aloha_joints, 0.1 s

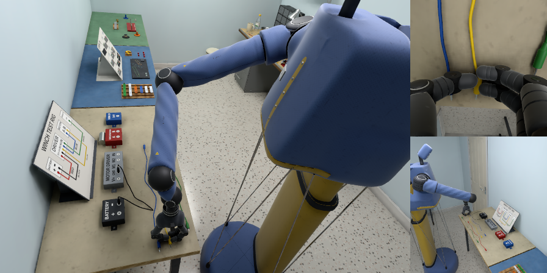R joints 66 -6 -111 89 -66 -22 -17, 469 283 4, -3 7 -100, -93 -36 0, 0, tips 0 -13 159, 15 6 158, -15 11 161. Torso joints 930. Base. Camera 407 807 1017, -1 -77 -64, -99 -9 13
[1.154, -0.110, -1.945, 1.551, -1.156, -0.385, -0.300, 0.00, 0.000, -0.013, 0.159, 0.015, 0.006, 0.158, -0.015, 0.011, 0.161, 0.930, 0.000, 0.000, 0.000]

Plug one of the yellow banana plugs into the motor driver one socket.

[1.152, -0.111, -1.947, 1.549, -1.155, -0.386, -0.302, 0.00, 0.000, 0.003, 0.148, 0.015, -0.004, 0.152, -0.015, -0.004, 0.152, 0.929, 0.000, 0.000, 0.000]
